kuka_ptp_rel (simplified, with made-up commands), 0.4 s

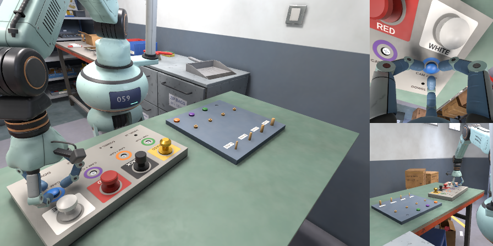R joints 32 54 68 5 51 47, 516 -343 40, 0 -1 -100, 13 -99 1, 30, tips 0 -23 133, 20 12 133, -20 11 133. Torso joints 282. Base. Camera 922 -316 383, -70 53 -47, 59 81 4

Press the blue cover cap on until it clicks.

PTP_REL {A1 0.01, A2 -0.20, A3 0.03, A4 -0.01, A5 0.18, A6 0.01}
GRIP(14.8)
SET_thumb({thumb_x 0.0, thumb_y 5.0, thumb_z -0.1})
SET_index({index_x -5.1, index_y -2.8, index_z -0.2})
SET_middle({middle_x 5.1, middle_y -3.6, middle_z -0.1})
